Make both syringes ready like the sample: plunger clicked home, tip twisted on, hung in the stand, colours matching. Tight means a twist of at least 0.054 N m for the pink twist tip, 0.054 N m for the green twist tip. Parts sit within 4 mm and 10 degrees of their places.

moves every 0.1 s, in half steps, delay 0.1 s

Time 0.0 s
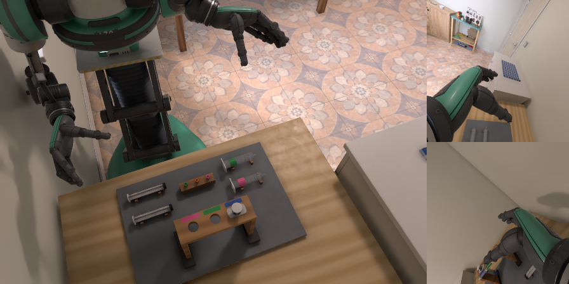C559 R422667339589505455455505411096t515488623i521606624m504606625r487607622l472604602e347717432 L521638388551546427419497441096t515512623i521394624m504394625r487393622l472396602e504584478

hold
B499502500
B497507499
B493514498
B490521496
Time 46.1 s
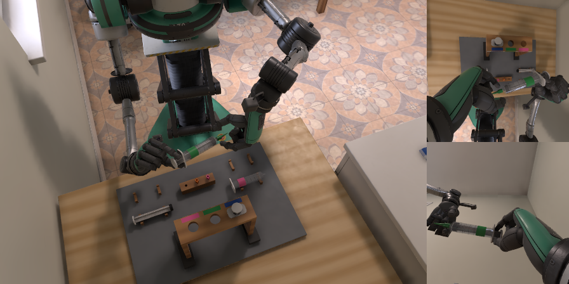C559 R470680342584474452479403515003t512535624i517562625m507545563r490543556l479538554e413726437 L496681358423559522463429560017t515475624i515431625m507456574r490460566l479461559e553673434

R499498502505500504500 L496498505476496486500
R500498503506502505500 L495498509466496478500
R500498503508502506500 L495500509462494474500
R499498502508502506500 L494500508458494472500
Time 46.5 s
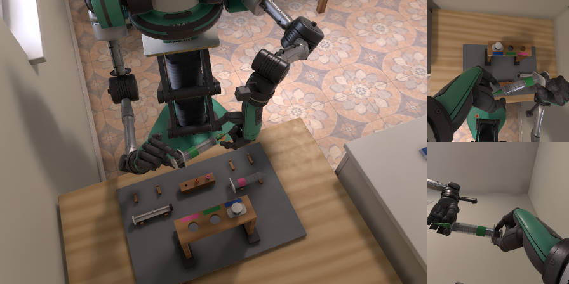C559 R470680342584477451481403513003t512535624i517562625m507545563r490543556l479538554e412726437 L496681358428568512456441568017t515475624i515431625m507456574r490460566l479461559e556674436

R497498500508502506500 L493500505457494474500
R500498500509502505500 L493500505458494472500
R500498500509502505500 L495502506458494472500
R500498503508502506500 L495502506463496476500
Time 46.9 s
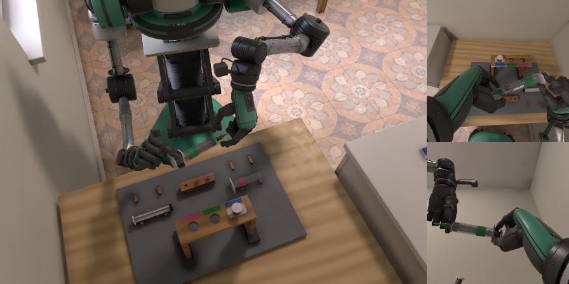C559 R470680342585483449485401508003t512535624i517562625m507545563r490543556l479538554e409727439 L496681358441580490445469578017t515475624i515431625m507456574r490460566l479461559e561675440

R499498502506502505500 L496504505469498481500
L498502503480498487500
R500500500502500501500
hold
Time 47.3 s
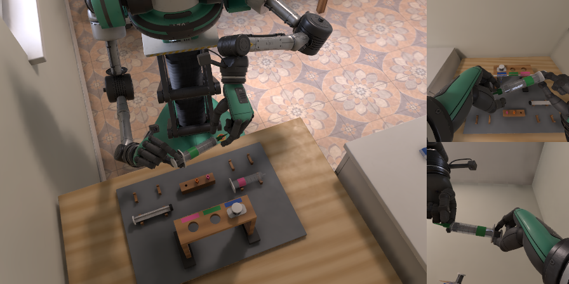C559 R470680342584489448488401503003t512535624i517562625m507545563r490543556l479538554e407728440 L495682358455583469441498580017t515475624i515431625m507456574r490460566l479461559e564677443

R500498500 L500498500500500500500
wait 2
L500500500
L500500500498500499500t500496500i500504500
L498500499497502498500e503494502
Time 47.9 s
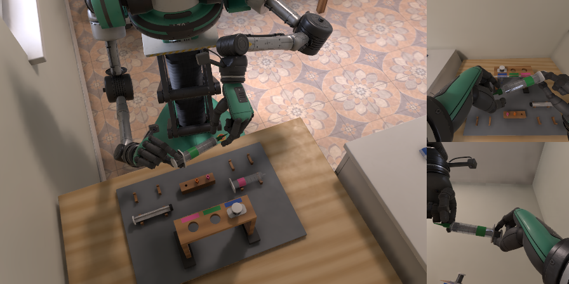C559 R470680342585489448489401503003t512535624i517562625m507545563r490543556l479538554e407728440 L495682358456583467440501580016t515475624i515432625m507456574r490460566l479461559e564677443

L500500500i500505500
Lt499497500i500505500
L500500500t500497500
Li501505500
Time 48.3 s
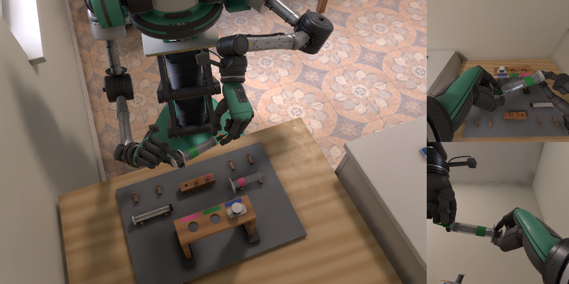C559 R470680342585489448489401503003t512535624i517562625m507545563r490543556l479538554e407728440 L495682358457584466441502581009t515471624i515438625m507456574r490460566l479461559e564676443

Lt500497500i501505500
Lt500497500i501505500
Lt500497500i500505500
Lt500497500i500505500
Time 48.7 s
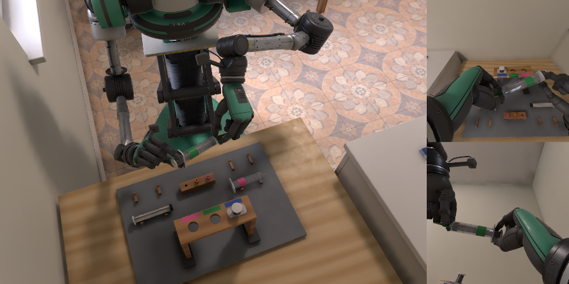C559 R470680342585489448489401503003t512535624i517562625m507545563r490543556l479538554e407728440 L495682358457584466441502581003t515468624i516443626m507456574r490460566l479461559e564676443

Lt500501500i500501499
Lt501492498i502509497m500500499r500500499l500500499
Lt502483494i503516493m500500497r500500497l501500497
Lt502477491i504521490
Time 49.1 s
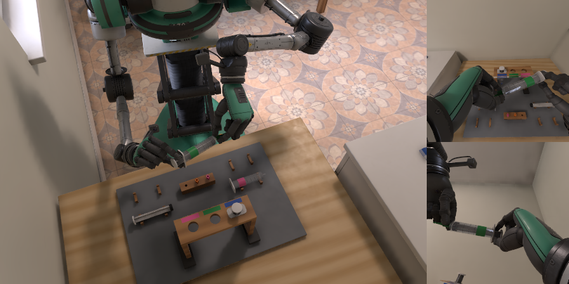C559 R470680342585489448489401503003t512535624i517562625m507545563r490543556l479538554e407728440 L495682358457584466441502581001t515467624i517445625m507456574r490460565l478461559e564676443

Lt502479492m500500497r500500497l501499497
Lt502479492i504521490m500500497r500500497l501499497
Li504520491m500500497
Lt501485495i503514495m500500497r500500497l500500498
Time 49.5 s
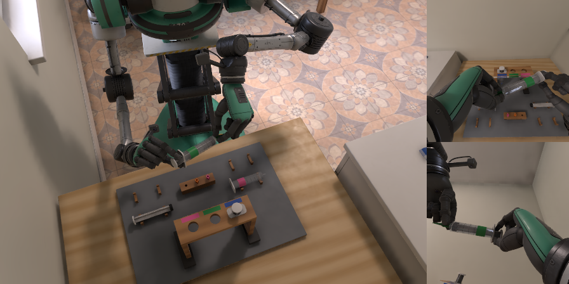C559 R470680342585489448489401503003t512535624i517562625m507545563r490543556l479538554e407728440 L495682358457584466441502581000t516465624i516447625m507456569r490460561l479460555e564676443

Lt500491497i501508497m500500497l500500498
Li501509497m500500497r500499497l500500498
Lm500500497l500499498
L499500502498500499500m500500497r500499498
R500498500503500502500 L498500503486498492500
R500498500505500504500 L496500505474496482500
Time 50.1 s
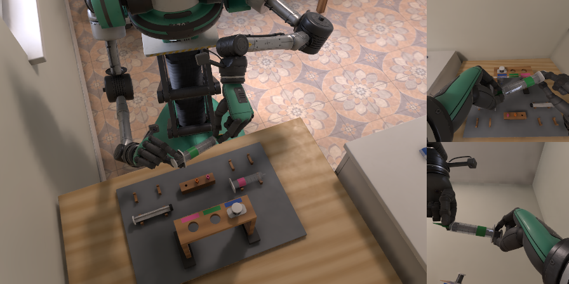C559 R470680342585489448489401503003t512535624i517562625m507545563r490543556l479538554e407728440 L495682358457583466441503580000t515465624i516445626m507456564r490459557l479459552e564676443

R499498502506502505500 L495502506461492472500i502510496m500499499r499499499l500499499
R499498502508502503500 L495502506453490465500
R499498502509502505500 L494504508449490464500i502511496r500498499
R500498500508502506500 L494506508447492463500t501488497i502513495e494510498
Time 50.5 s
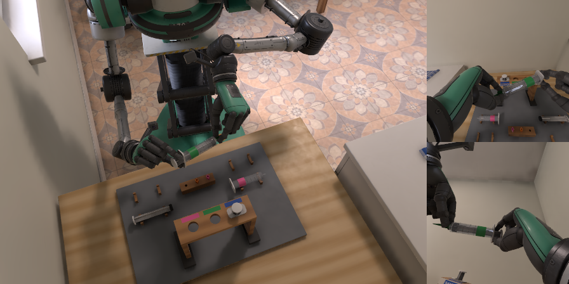C559 R470679342584494447492400499003t512535624i517562625m507545563r490543556l479538554e405728440 L495682358474579444440532573000t515465624i517445625m507455563r490458556l478458551e565678444

R500498500508502506500 L495506506447490463500t501486496i502515494e494510495
R500498500506502505500 L495506506449490462500t501483494i503517492
R499496502508502503500 L495506503450490463500t502481493i504519492
R499498502508502506500 L495508503449490464500t502479491i504521490
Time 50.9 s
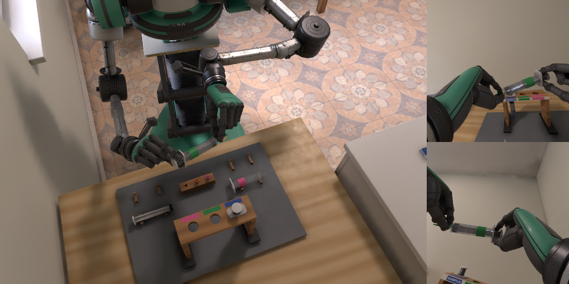C559 R470680342584499446495400494003t512535624i517562625m507545563r490543556l479538554e401728440 L495682358494561421448566555000t515465624i516446625m507455563r490457556l478458550e563680443

R500498500508502506500 L498510503447490463500t502479492e480514489
R500498500508502506500 L498510503447490463500e480510487
R500496500508502503500 L500508500454492468500
R498498499505500504500 L497508500463494473500
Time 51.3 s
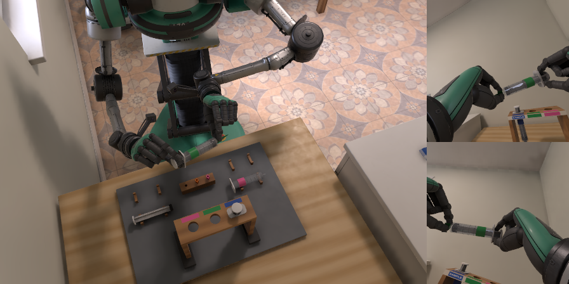C559 R470679342583506445500401488003t512535624i517562625m507545563r490543556l479538554e396727440 L495683359513524404469593519000t516465624i517446625m507455563r490457556l478458550e559683441

R500496500503500502500 L498502499475496483500
L500500500489498491500
hold
hold
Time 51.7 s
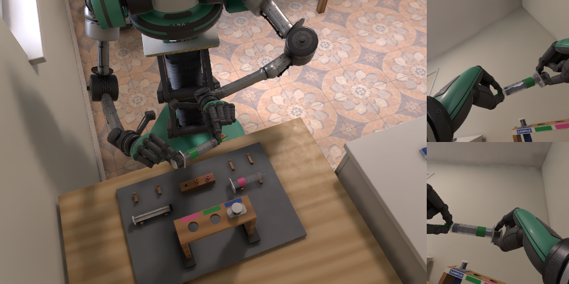C559 R470679342583510445502401485003t512535624i517562625m507545563r490543556l479538554e393727439 L494683358518504402482598500000t516465624i517446625m507455563r490457556l478458550e557685440

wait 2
Lt501489497i502511496
Lt501500500i500501500
Lt500501500i500499500
Lt500501500i500499500
Lt500501499i500498499
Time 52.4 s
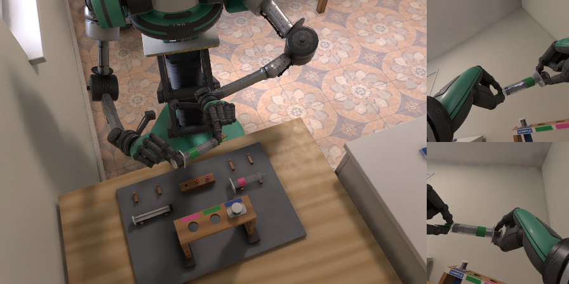C559 R470679342583509445502401485003t512535624i517562625m507545563r490543556l479538554e394727439 L495683359518504402482598501002t516467624i517445626m507455563r490457556l478458550e557685440

Lt500502499i500498499
Lt499509500i498489500m500501504r500502504l500501503
Li498488500
Lt500506501m500501508r500502507l501502506
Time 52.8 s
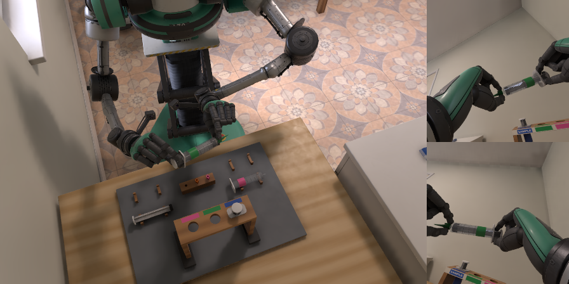C559 R470679342583509445502401485003t512535624i517562625m507545563r490543556l479538554e394727439 L495683359518504402482598501007t516470624i517441625m507455564r490457557l478459551e557685440

Lt500501500m499500505r500500504l500501503
Lm499499504r500500504
Lm500500502l500500502
Lm500500502r500500502
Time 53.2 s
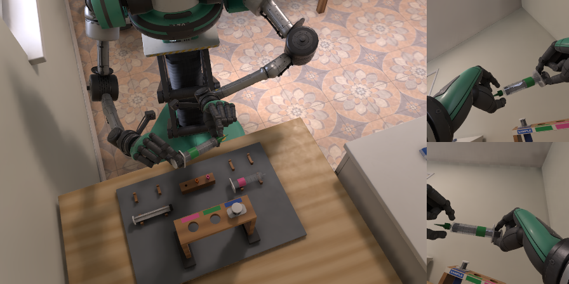C559 R470679342583509445502401485003t512535624i517562625m507545563r490543556l479538554e394727439 L495683359518504402482598501017t515475624i515431625m506456571r490459563l478460556e557685440

Lm500500502r500500502
Lm500500502l500500502
Lm500500502r500501501
Ll501500501
L500500500502500501500
R500500500498500499500 L500498500513502510500
R500500500495498496500 L502494501526504518500
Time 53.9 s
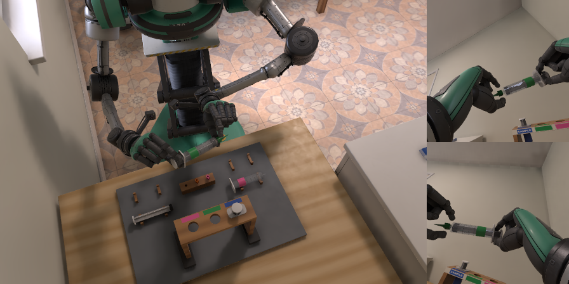C559 R470679342583509445502401485003t512535624i517562625m507545563r490543556l479538554e394727439 L495683358518505402481598502017t515475624i515431625m506456574r490460566l479460559e557685440

R499500502494498495500 L503492500537508527500e520486511
R499502502492498494500 L504492498545510533500e521482512
R500502500492498494500 L504492498548510536500e521482512
R502502501492498494500 L504492498551510536500e518484512
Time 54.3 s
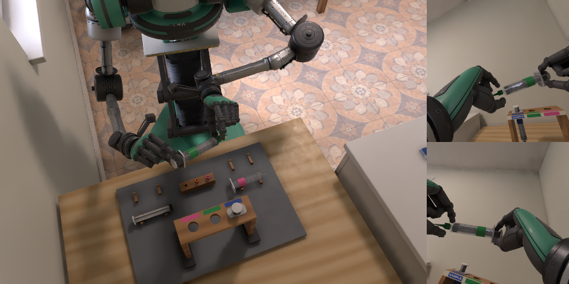C559 R470680342584504445498401490003t512535624i517562625m507545563r490543556l479538554e397728440 L495683358508534406463588529017t515475624i515431625m506456574r490460566l479460559e560683442

R500500500492498494500 L505492497551510536500e517484511
R500500500492498494500 L504492495551510536500e515482510
R500500500492498494500 L504496495551510536500e512484507
R500500500491498493500 L504496495551510536500
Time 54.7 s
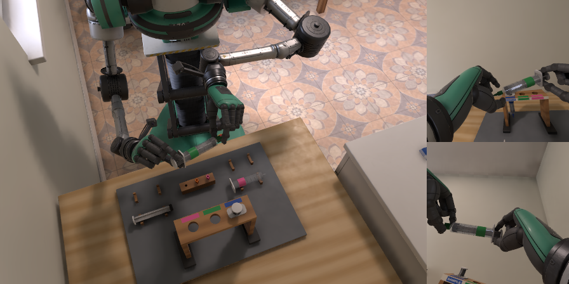C559 R470680342585497447494400495003t512535624i517562625m507545563r490543556l479538554e402728440 L495683358490564424447561558017t515475624i515431625m506456574r490460566l479460559e564680444

R500502500489498494500 L507498495551510536500
R500500500492498494500 L507496495551510536500
R500500500492498494500 L505498494551510536500e502484497
R502500501492498494500 L504498495550510537500
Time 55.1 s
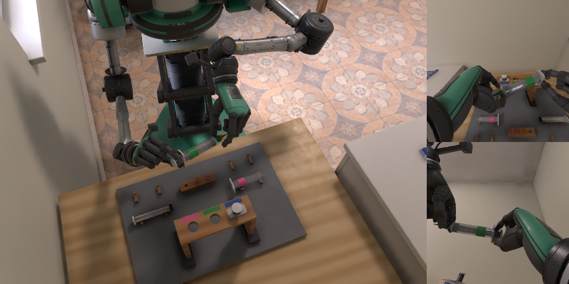C559 R470680342585491448490401501003t512535624i517562625m507545563r490543556l479538554e406728440 L496683358470580447440527575017t515475624i515431625m506456574r490460566l479460559e565677444

R500502500492498494500 L504498495550510537500
R500500500492500494500 L504498495551510536500
R500500500492498494500 L504500495551510536500
R500500500491498495500 L505502494551510536500
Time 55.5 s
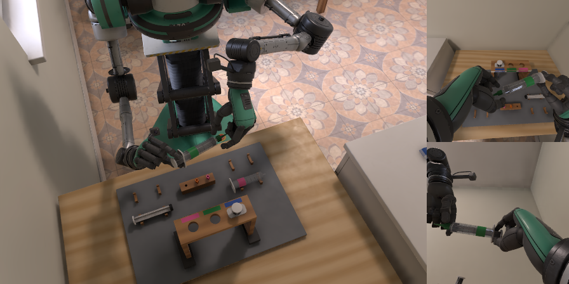C559 R470680342585483449485401507003t512535624i517562625m507545563r490543556l479538554e410728439 L495683358443581483445479581017t515475624i515431625m506456574r490460566l479460559e564675443

R500500500491498495500 L503504492551508536500
R500502500492498494500 L503504492549508534500
R500500500491498493500 L504504495548508536500
R500500500491498493500 L504504495548510536500
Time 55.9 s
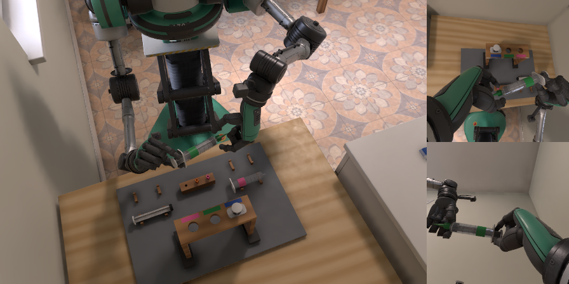C559 R470680342585477452481403513003t512535624i517562625m507545563r490543556l479538554e413727438 L495683357425565513460440569017t515475624i515431625m506456574r490460566l479460559e558675438

R500500500492498494500 L504504495543508532500
R501500498495498496500 L501502496536506526500
Re495494493 L501502498523504516500
R499498502498500499500 L500502500511502506500
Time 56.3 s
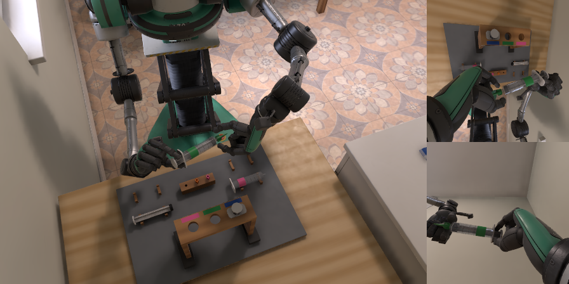C559 R470680342584472454477404517003t512535624i517562625m507545563r490543556l479538554e415725436 L495683357414540532479416550017t515475624i515431625m506456574r490460566l479460559e550674433

R499500502 L502500501
hold
hold
hold
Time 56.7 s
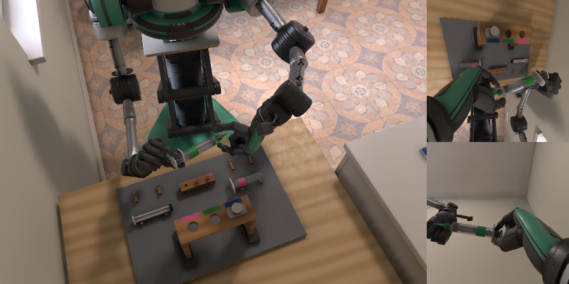C559 R470680342584471454477404518003t512535624i517562625m507545563r490543556l479538554e414725435 L496683357414539534481415548017t515475624i515431625m506456574r490460566l479460559e548674432

Lt500499500i500501500
L499498502499500502500t500497500i500503500
hold
Lt500497500i500503500
Lt500497500i500503500
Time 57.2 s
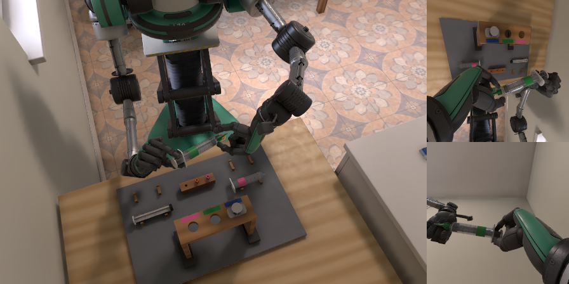C559 R470680342584471454477404518003t512535624i517562625m507545563r490543556l479538554e414725435 L495683358414538534481415549012t515472624i515433625m506456574r490460566l479460559e549674432

Li500503500
Lt500497500i500504500
hold
Lt499497500i500504500
Li500504500
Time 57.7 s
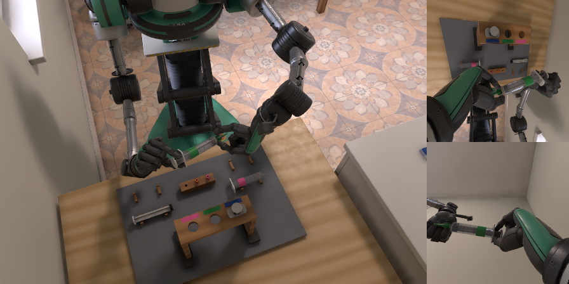C559 R470680342584471454477404518003t512535624i517562625m507545563r490543556l479538554e414725435 L495683358414538534481415549007t515469624i515437625m506456574r490460566l479460559e549674432

Lt500497500
Lt500497500i500504500
Lt500497500i500504500
Lt500497500i500501500
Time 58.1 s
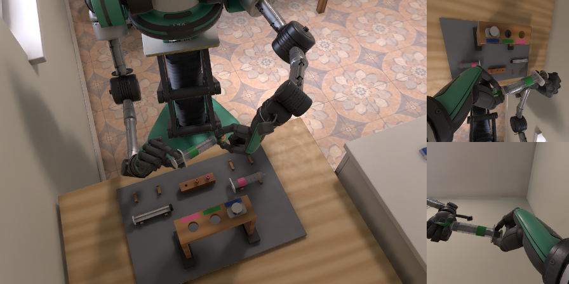C559 R470680342584471454477404518003t512535624i517562625m507545563r490543556l479538554e414725435 L495683357414538534481415549002t515466624i516441626m506456574r490460566l479460559e549674432

Lt501494498i501507497m500500499r500500499
Lt502486495i503515494m500500497r500500497l500500498
Lt502479491i504522490
Lt502480492i504520491m500500497r500500497l500500497
